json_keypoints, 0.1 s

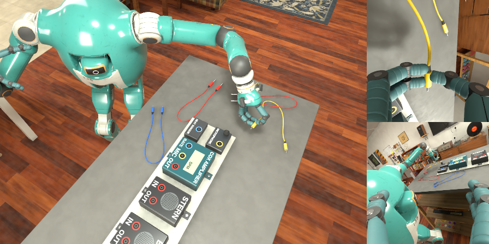R 300 -176 264, 0 99 -13, 92 -6 -40, 126, tips 0 -75 146, 12 74 147, -12 74 147. L 412 658 104, 41 37 -84, 58 60 55, 3, tips 0 11 129, 12 -8 130, -12 -10 131. Base. Camera 951 387 849, -59 0 -81, -2 100 1
{"right": {"points": [300.2, -294.4, 280.6, 233.5, -171.5, 293.5, 367.3, -179.6, 235.5], "thumb": [0.0, -74.9, 145.6], "index": [11.5, 73.6, 146.7], "middle": [-11.5, 73.6, 146.7]}, "left": {"points": [363.0, 613.5, 204.1, 418.4, 664.9, 110.1, 405.1, 651.1, 97.5], "thumb": [0.0, 11.2, 129.5], "index": [11.5, -7.7, 130.0], "middle": [-11.5, -9.9, 130.8]}, "base": [0.0, 0.0, 0.000]}

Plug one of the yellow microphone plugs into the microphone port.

{"right": {"points": [300.2, -294.4, 280.8, 233.6, -171.4, 293.8, 367.3, -179.6, 235.7]}, "left": {"points": [346.3, 582.9, 206.6, 415.1, 637.4, 124.1, 401.4, 631.1, 111.0], "thumb": [0.0, -10.8, 110.9], "index": [11.5, 11.2, 116.7], "middle": [-11.5, 11.1, 117.3]}, "base": [0.1, -0.3, 0.000]}
